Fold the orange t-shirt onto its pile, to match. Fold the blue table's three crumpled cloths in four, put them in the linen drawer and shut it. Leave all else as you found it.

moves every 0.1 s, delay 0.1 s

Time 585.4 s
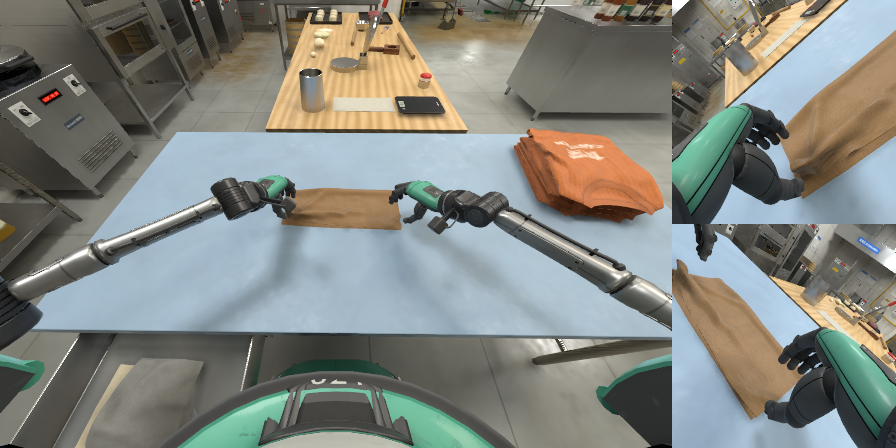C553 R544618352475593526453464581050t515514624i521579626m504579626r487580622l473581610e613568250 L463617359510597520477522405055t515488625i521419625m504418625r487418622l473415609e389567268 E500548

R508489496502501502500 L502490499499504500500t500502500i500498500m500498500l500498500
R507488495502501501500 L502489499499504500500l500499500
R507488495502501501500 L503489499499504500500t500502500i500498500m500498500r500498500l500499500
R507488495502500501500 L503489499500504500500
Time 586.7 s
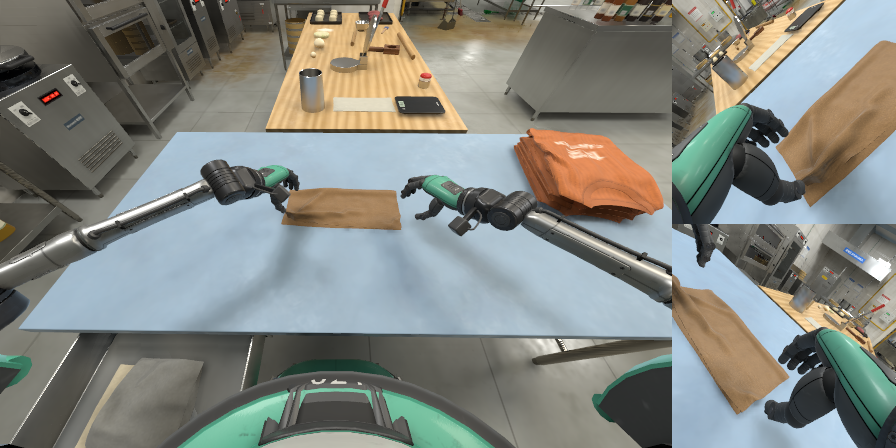C553 R549610349472591532456459580050t515514624i521579626m504579626r487580622l473581610e618561245 L465611359512598517465520408060t515490625i521416625m504416625r487415622l472413609e388563270 E500548

R505496497503501501500t500501500i500499500 L507499502499507501500
R506495496504502501500 L508499502499509501500
R507495496504502502500m500499500l500499500 L509499503499510501500
R508495495504502502500 L509499503499511502500
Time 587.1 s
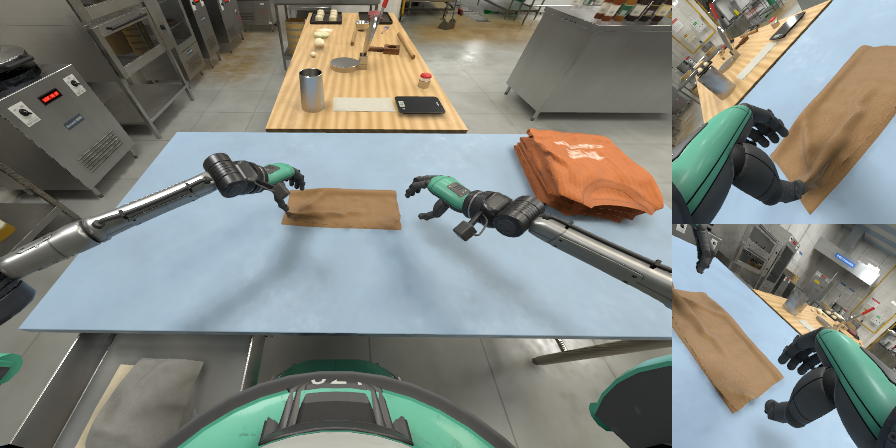C553 R551608347471588537459454578049t515515624i521579626m504579626r487579622l473581610e619560241 L469610360512598514454518413060t515490625i521416625m504416625r487415622l472413609e390562273 E500548

R509494495504502502500r500499500 L511499504499513502500
R509494495504502502500 L512499504499513502500
R510494495505502502500t500501500i500499500 L513499504499514502500
R510494494505502502500 L514499504499515502500e510494514
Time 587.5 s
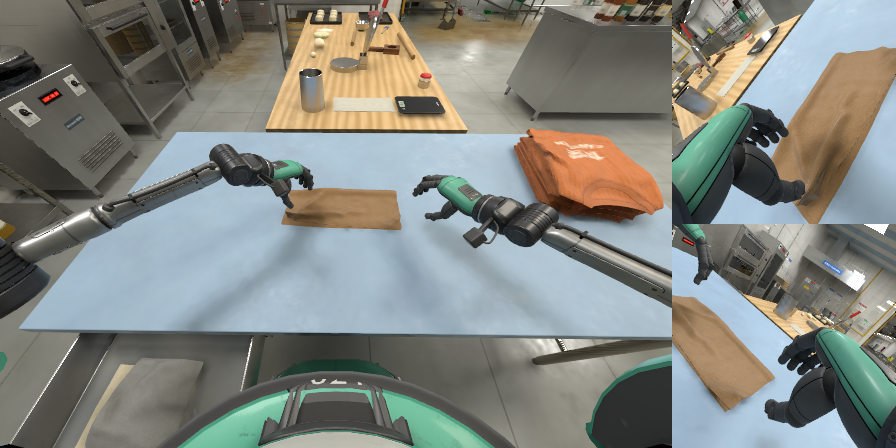C553 R555606346470585543462448576048t515515624i521578626m504578626r487578622l473581610e621558236 L474610361511599510437515424060t515490625i521416625m504416625r487415622l472413609e393560278 E500548

R510493493505503502500t500501500i500499500m500499500r500499500l500499500 L514499504499515502500
R510493494506503503500t500501500 L514500504498515502500
R510493494506502503500t500501500i500499500 L515500504498516502500
R511493494506502502500 L516499504499516502500
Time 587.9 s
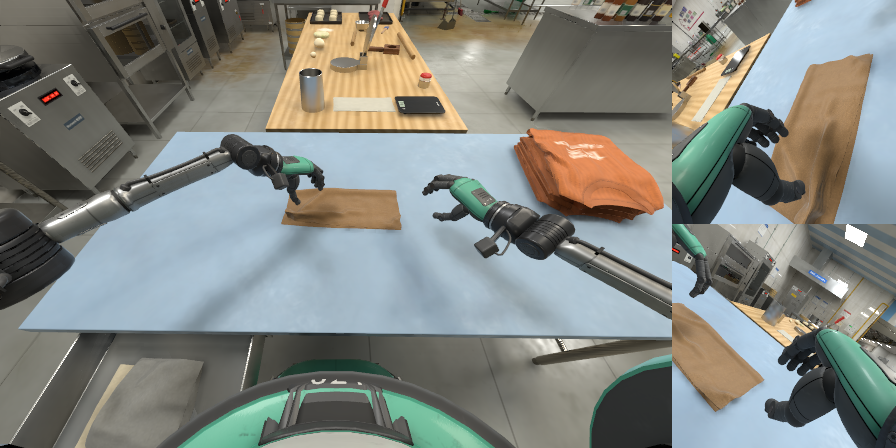C553 R559602343468580551467440573046t515516624i521577626m504577626r487578622l473580610e621559229 L480610362510599505421511440060t515490625i521416625m504416625r487415622l472413609e400559284 E500548

R512493493505503502500t500503500i500498500m500499500r500499500l500499500 L517500504499516503500
R511493493505503502500t500501500i500499500 L517501503499516503500
R511493494506503502500t500501500m500499500l500499500 L516503503500516502500
R511493494506503503500 L516506503500515502500
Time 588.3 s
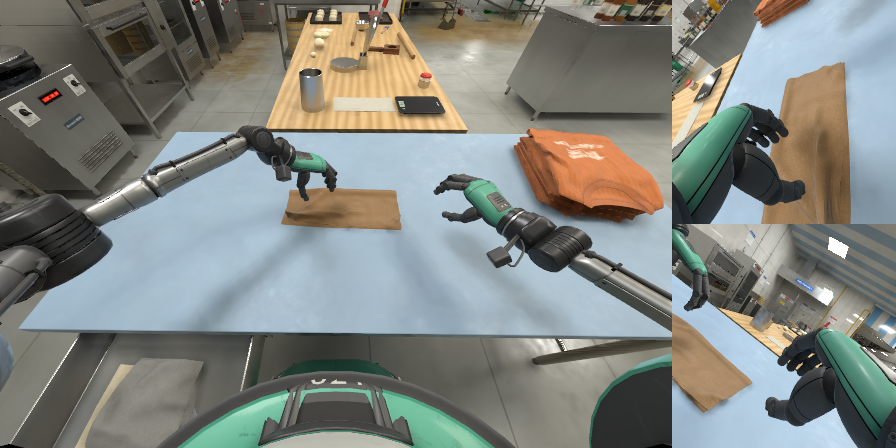C553 R564599341468574559472433569044t515518625i521576626m504576626r487577622l473579610e619561221 L487611364507600501409507460060t515490625i521416625m504416625r487415622l472413609e409560290 E500548

R510493494505502503500i500499500m500499500r500499500l500499500 L516508503500514502500
R509494494505502502500 L516510503501514503500
R509494495505502502500t500501500 L515511503501514503500
R509494495504502502500 L514512502500513502500
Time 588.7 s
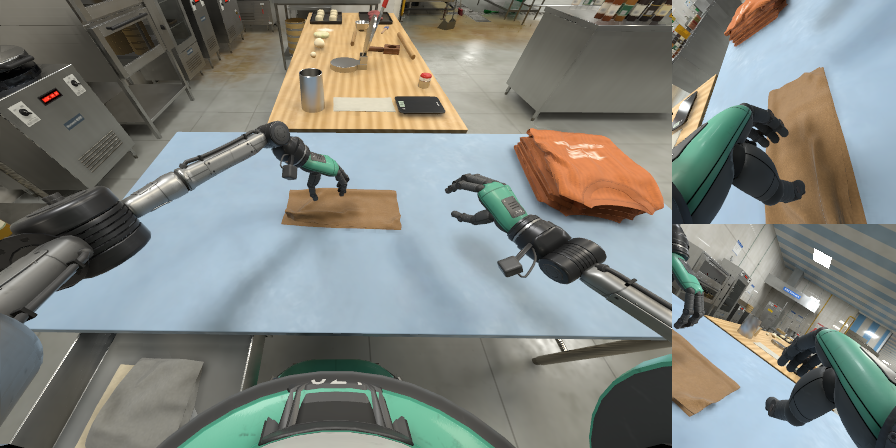C553 R568596338468568565477427564043t515518625i521575626m504576626r487576622l473578610e618562215 L494615365504600501402504480060t515490625i521416625m504416625r487415622l472413609e420560295 E500548

R508494495504502502500m500499500r500499500l500499500 L513511501500512502500
R507495495504502501500 L512511501500511502500
R506496496503502501500 L511510502500509501500
R506496497503501501500 L510510502500508501500
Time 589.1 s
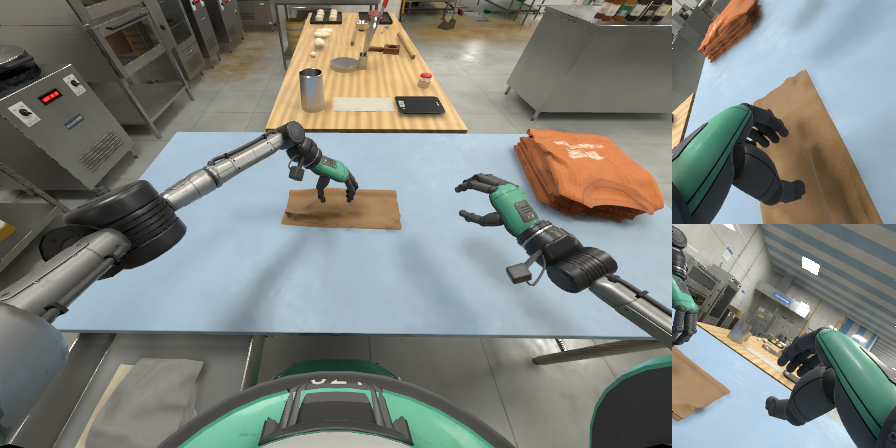C553 R571594337468564570480424561041t515519625i521575626m504575626r488575622l473577610e616563211 L499620365502600499400502497060t515490625i521416625m504416625r487415622l472413609e432561297 E500548

R504497498503501501500i500499500 L508508501501507502500
R503498498502501501500 L506505501501505501500
R502498498 L504503500500503500500
L502501500500501500500
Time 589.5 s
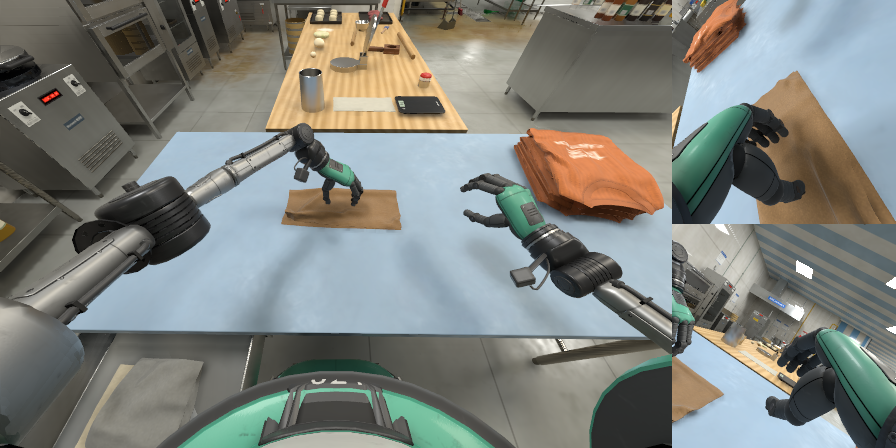C553 R573593336468562572482421559041t515519625i521574626m504575626r488575622l473577610e615563209 L502623365501600500400501505060t515490625i521416625m504416625r487415622l472413609e439560298 E500548

hold
hold
L499500500
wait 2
L499500500
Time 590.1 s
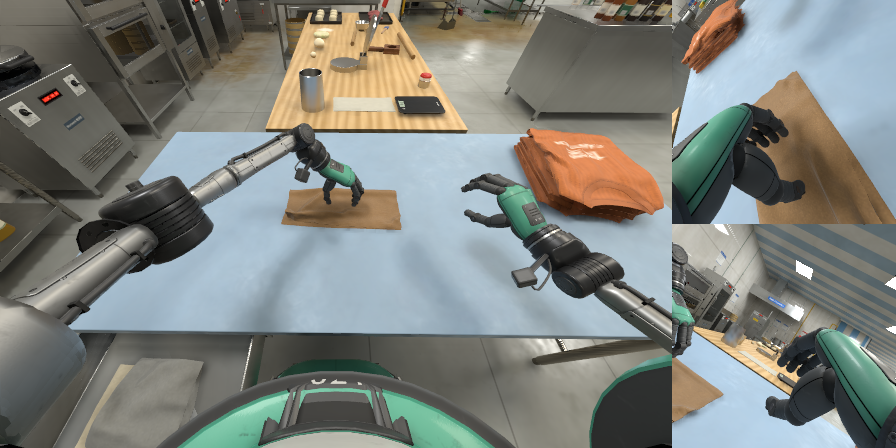C553 R573593336468562572482421559041t515519625i521574626m504575626r488575622l473577610e616563209 L502623366500600500400500505060t515490625i521416625m504416625r487415622l472413609e439560298 E500548

hold
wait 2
L500501500
L500502500
L500504500
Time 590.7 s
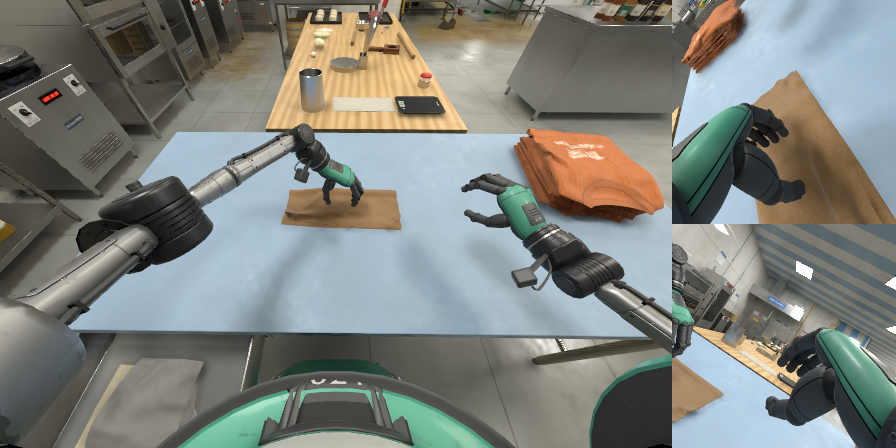C553 R573593336468562572482421559041t515519625i521574626m504575626r488575622l473577610e616563209 L502623366500600500400500505060t515490625i521416625m504416625r487415622l472413609e439560298 E500548

L500505501
L501507501
L501507501
L501508501
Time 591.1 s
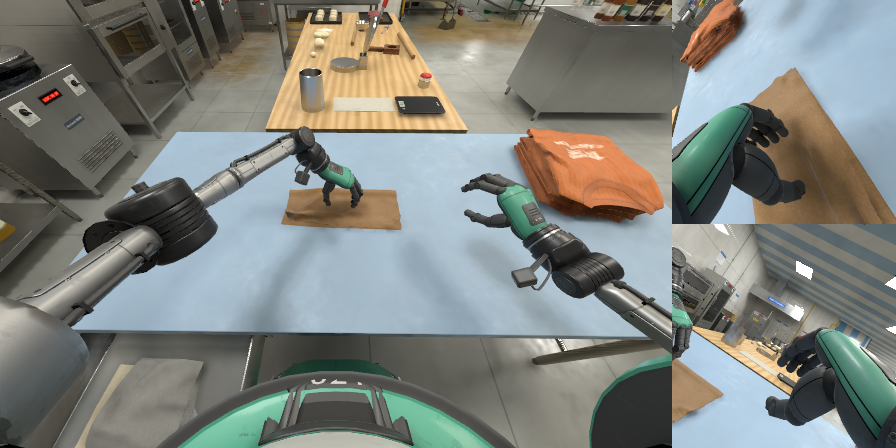C553 R573593336468562572482421559041t515519625i521574626m504575626r488575622l473577610e616563209 L502626366500600500400500505060t515490625i521416625m504416625r487415622l472413609e441561298 E500548

L500508501
L500507501
L500506501
L500505500
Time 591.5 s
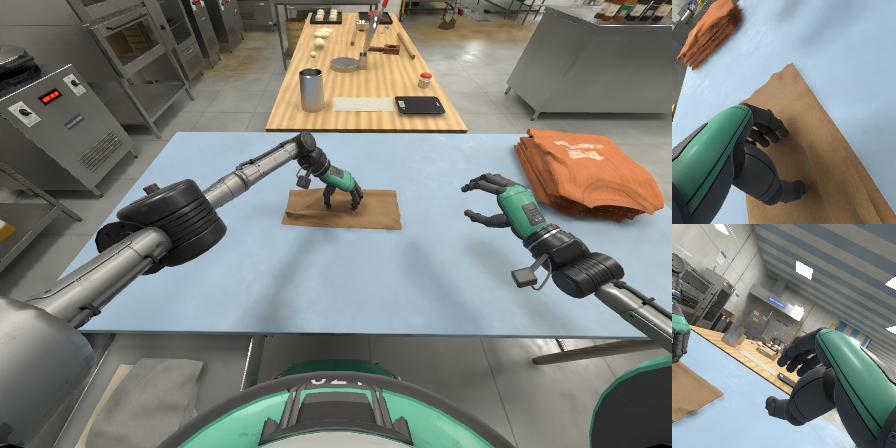C553 R573593336468562572482421559041t515519625i521574626m504575626r488575622l473577610e616563209 L502629366500600500400500505060t515490625i521416625m504416625r487415622l472413609e444561298 E500548

L500503500
L500503500
hold
R500500501 Li499500500
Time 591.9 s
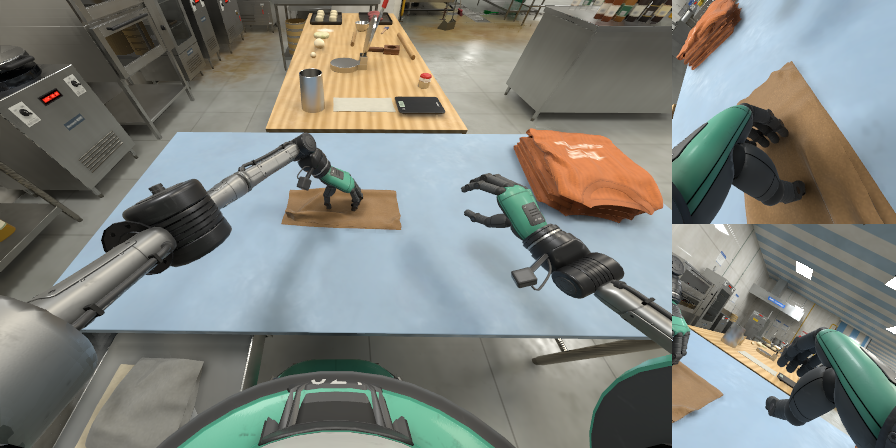C553 R573593336468562572482421559041t515519625i521574626m504575626r488575622l473577610e616563209 L502629367500600500400500505061t515492625i521416625m504416625r487415622l472413609e445561298 E500548

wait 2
Lt500498500m501499501
Lt500497500i500502501m500501501r500502500l500502500
Lt500496500i500503500m500501500r500507500l500506500
Lt501489500i500506500m500503500l500506500
Lt501483498i500509499m500505499
Lt501483498i500509499m500505499r500503500l500503500
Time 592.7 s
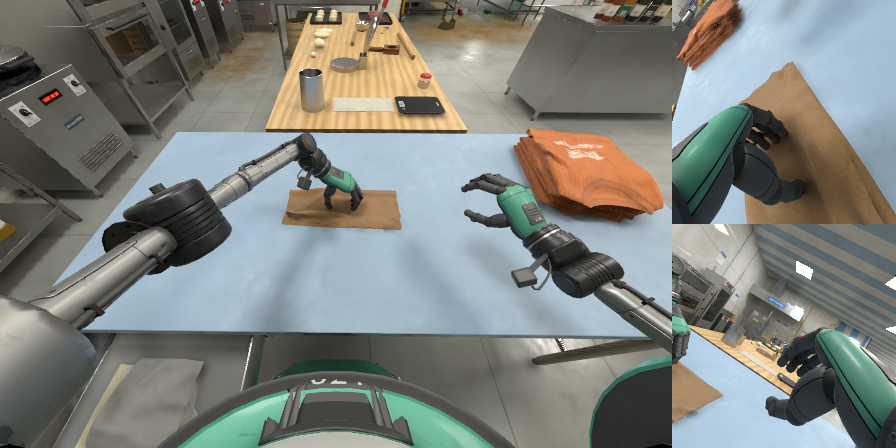C553 R573593336468562572482421559041t515519625i521574626m504575626r488575622l473577610e616563209 L502629367501600500400501505053t515486625i521420625m504418625r487421622l473420609e445561298 E500548

Lt501488498i500508499m500506499r500506500l500505500
Lt500496500m500505500r500507500l500507500
Lt500501500i500504500r500506500l500506500
Lt500504501i500501501m500501501r500501500l500501500
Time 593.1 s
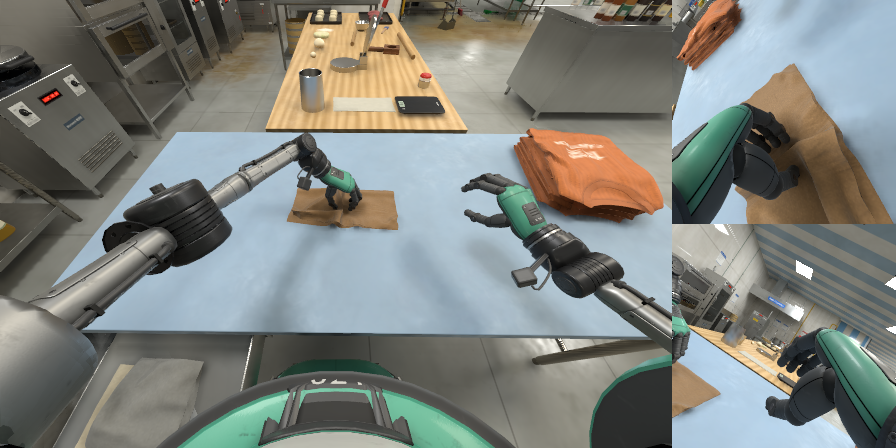C553 R573593336468562572482421559041t515519625i521574626m504575626r488575622l473577610e615563209 L502630367501600500400501505032t516473623i521427624m504426624r487428622l473426609e445561298 E500548

Lt499508501i500497501m500498501r500496500l500496500
Lt499510502i500494501m500496501r500493500l500493500
Lt499509501l500494500
Lt500507500i501494500m500496500
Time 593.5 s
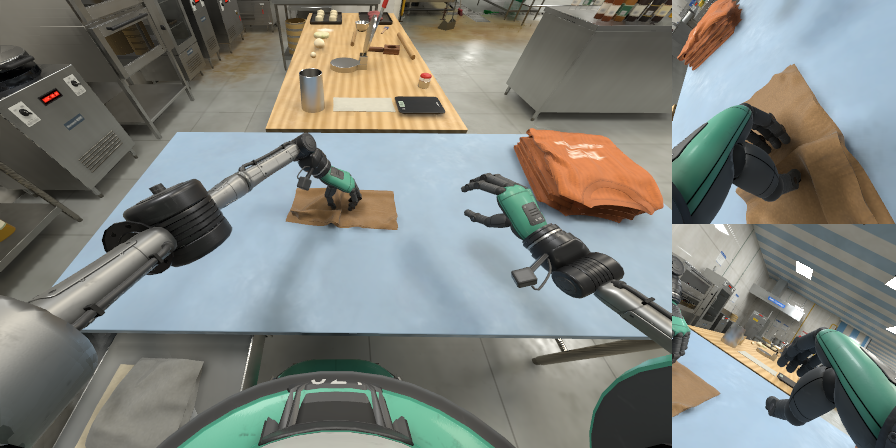C553 R573593336468562572482421559041t515519625i521574626m504575626r488575622l473577610e616563209 L502629367501600500400501505041t515480624i521425625m504424625r487424622l473422610e446561298 E500548

Lt500506500
Lt501505500i501496500m500498500
Lt501500500i500501500m500501500r500502500l500501500
Lt501494500i500502500m500501500r500505500l500505500
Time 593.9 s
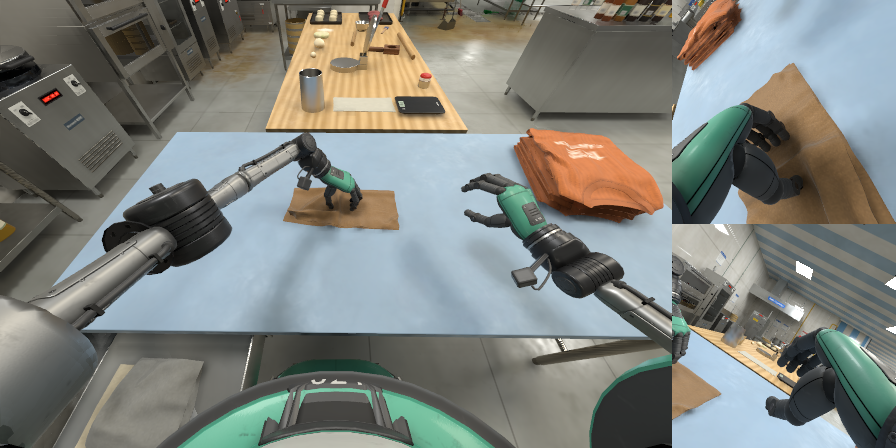C553 R573593336468562572482421559041t515519625i521574626m504575626r488575622l473577610e616563209 L502629367501600500400501505049t515485624i521422625m504422625r487422622l473420610e445561298 E500548

Lt501487499i499506500m500503500
Lt501481497i499509499m500504499
Lt501484497i500509499m500505500r500502500l500503500
Lt501489498i500508499m500505500r500504500l500504500
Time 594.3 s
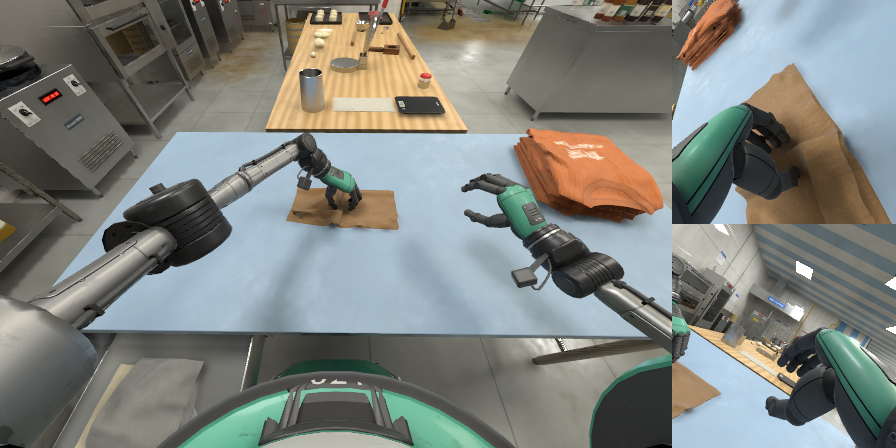C553 R573593336468562572482421559041t515519625i521574626m504575626r488575622l473577610e616563209 L502630367501600500400501505026t516468622i521429625m504426624r487427622l473425610e445561298 E500548

Lt500496500m500504500r500505500l500505500
Lt500500501m500503500r500505500l500505500
Lt500502501i500502500m500503500r500504500l500504500
Lt500502501r500504500l500504500
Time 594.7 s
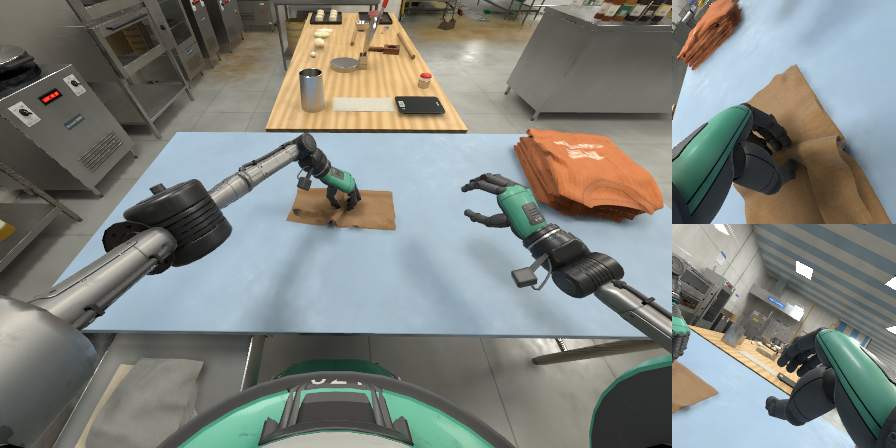C553 R573593336468562572482421559041t515519625i521574626m504575626r488575622l473577610e616563209 L502630367501600500400501505019t516465622i521433624m504430624r487433622l473430610e445561298 E500548

Lt500501500i500502500m500502500
Lt500498500i500503500m500502500l500502500
Lt500496499i500504500m500503500r500501500
Lt500492498i500506499m500503500l500501500
Lt501491497i500506498m500504499r500502500l500502500
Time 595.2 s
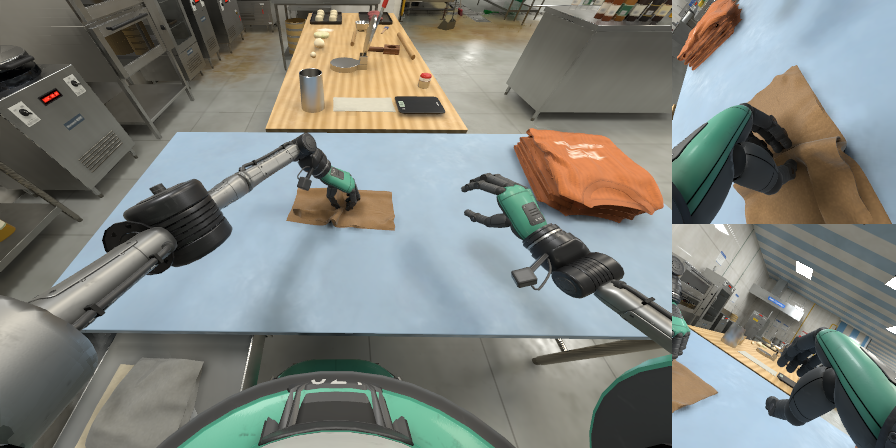C553 R573593336468562572482421559041t515519625i521574626m504575626r488575622l473577610e616563209 L502630367501600500400501505014t516464622i521436624m504434624r487436622l473434610e446561298 E500548

Lt501492498i500506499r500503500l500503500
Lm500503500
hold
Lt500493498i500506499m500503500r500502500l500502500
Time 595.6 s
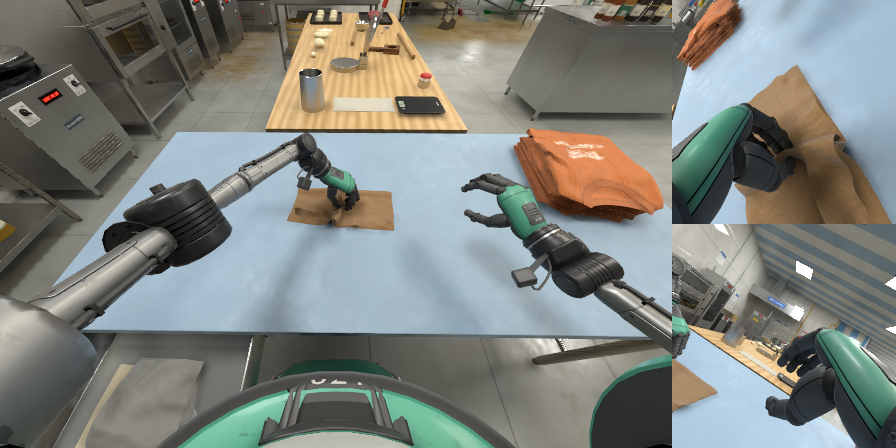C553 R573593336468562572482421559041t515519625i521574626m504575626r488575622l473577610e616563209 L502630367501600500400501505007t516460622i521439625m504437624r487439622l473438610e445561298 E500548

Lt500492497m500504499
Li500506498r500502500
Li500507498r500502500l499502500
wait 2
Lt500492497i499506498
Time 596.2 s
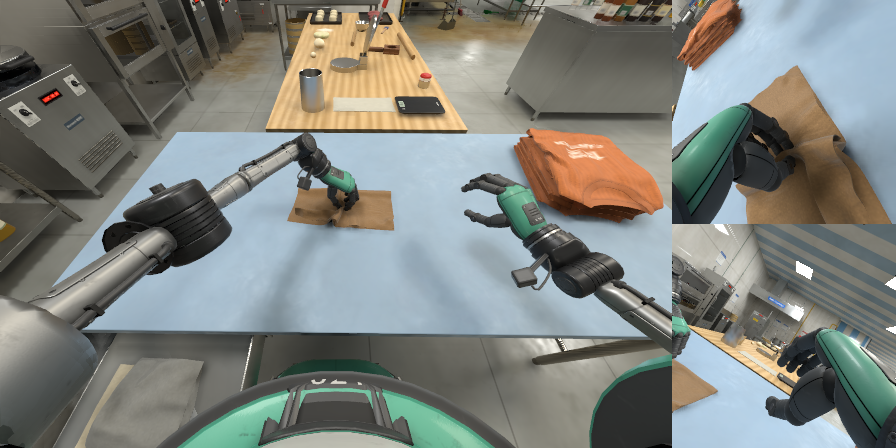C553 R573593336468562572482421559041t515519625i521574626m504575626r488575622l473577610e616563209 L502629367501600500400501505006t516460622i521440625m504438624r487442622l472440610e445561298 E500548

hold
Lm500503500
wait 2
L498502500t501491497i500507498
L498500500r500501500
L498496500m500503499
L499492499l500501500
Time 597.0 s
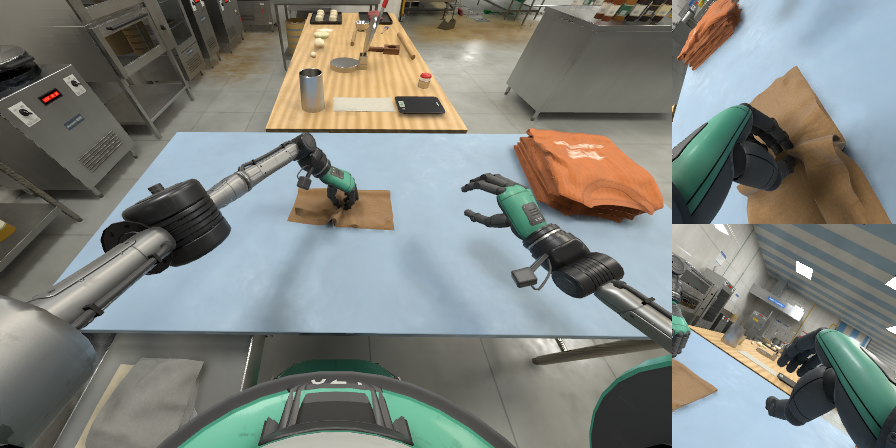C553 R573593336468562572482421559041t515519625i521574626m504575626r488575622l473577610e615563209 L502629367501600500400501505004t516459621i521440625m504439624r487442622l472440610e444561298 E500548

L500488499t500492497m500503499r500501500
L499484499i500507498
L499481500e489492503
L500480500t501492497
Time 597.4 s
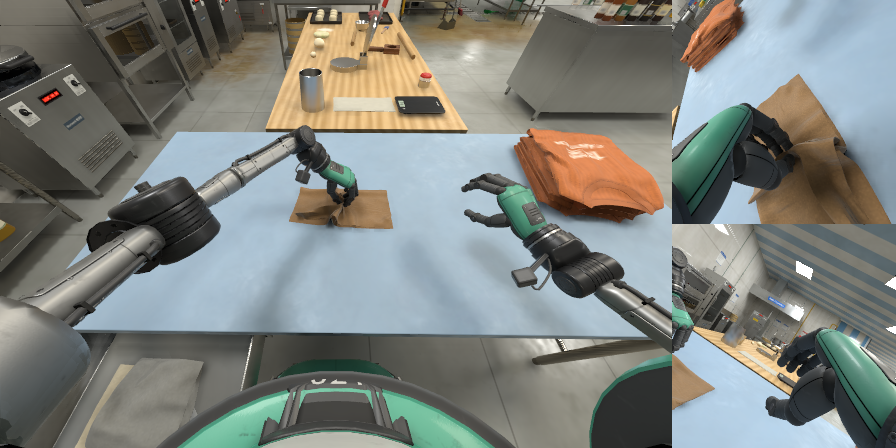C553 R573593336468562572482421559041t515519625i521574626m504575626r488575622l473577610e616563209 L502623366500600500400500505002t516458621i521442624m504441624r487443622l472441610e440559299 E500548

L500478499l500501500
L500477499i499506498r500501500
L500475499m500502500
L499475498499501500500
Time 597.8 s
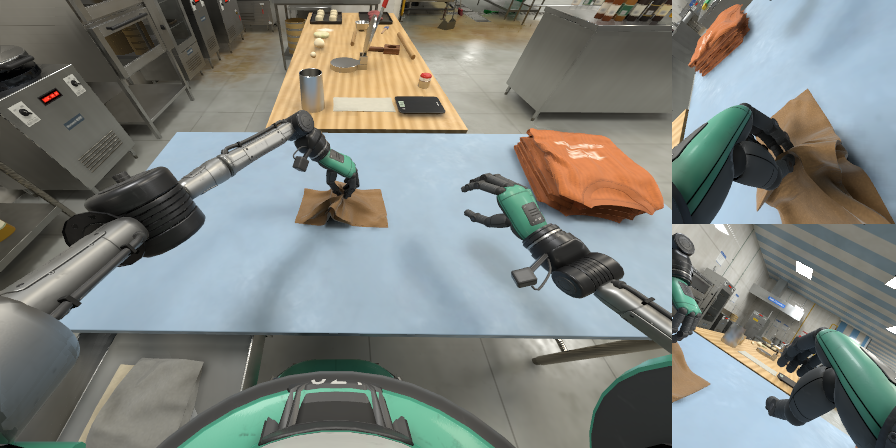C553 R573593336468562572482421559041t515519625i521574626m504575626r488575622l473577610e616563209 L502613366500600500400500505002t516458622i521441624m504441624r487444622l472442610e436556299 E500548

L498474497500502500500
L498473496500502500500t501491497i500507498m500502499
L498473496500502500500
L497473495499502500500r500501500l500501500
